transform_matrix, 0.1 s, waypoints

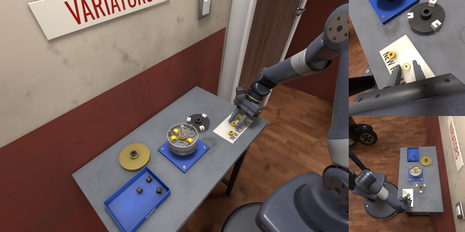R 465 -18 19, 3 56 -83, 100 -4 1, 32. Camera 108 459 631, 63 -32 -71, -51 -86 -6
matrix: 0.032 0.999 0.030 0.465 0.827 -0.043 0.561 -0.018 0.561 0.007 -0.827 0.019; gripper: 0.032

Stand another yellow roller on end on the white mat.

matrix: 0.032 0.999 0.030 0.465 0.832 -0.043 0.553 -0.018 0.553 0.007 -0.833 0.019; gripper: 0.000
